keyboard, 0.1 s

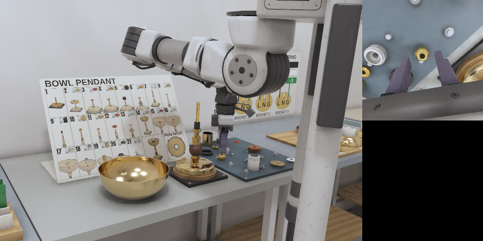R 160 379 1194, 0 100 -1, -3 -1 -100, 40. Base. Camera 425, 1 23 97, 100 -4 0

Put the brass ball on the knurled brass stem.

> f4
